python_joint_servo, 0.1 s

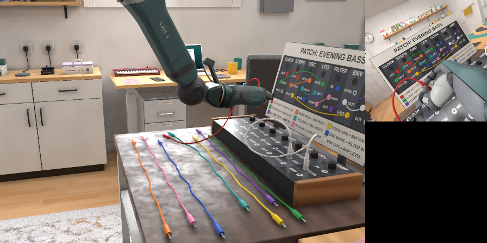R joints 16 65 86 -48 79, 796 -175 964, 88 36 -30, 38 -93 1, 0, tips 17 36 105, 19 55 108, 7 45 62. Torso joints 705. Camera -10 -821 1188, 61 75 -28, 77 -63 -1
arm.servo_j([0.281, 1.133, 1.504, -0.830, 1.375])
arm.gripper.move(0.000)
arm.move_thumb(0.017, 0.036, 0.105)
arm.move_index(0.019, 0.055, 0.108)
arm.move_middle(0.007, 0.045, 0.062)
torso.move(0.705)

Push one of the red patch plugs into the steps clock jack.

arm.servo_j([0.259, 1.263, 1.374, -0.874, 1.501])
arm.move_thumb(0.019, 0.046, 0.101)
arm.move_index(0.021, 0.046, 0.102)
arm.move_middle(0.007, 0.044, 0.063)
